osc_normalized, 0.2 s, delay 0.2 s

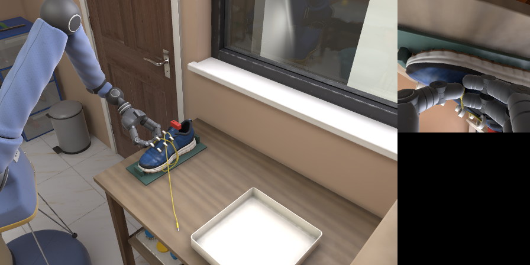R 671 -136 74, 37 -71 -60, 87 50 -6, 0, tips 0 -12 158, 15 8 159, -15 9 159. Base. Camera 375 -1256 961, 33 74 -59, 91 -42 -2

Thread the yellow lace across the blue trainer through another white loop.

[-0.037, 0.004, -0.001, 0.037, 0.077, -0.012, 0.99, 0.000, 0.000, 0.000, 0.000, 0.000, 0.000, 0.000, 0.000, 0.000, 0.000, 0.000, 0.001]
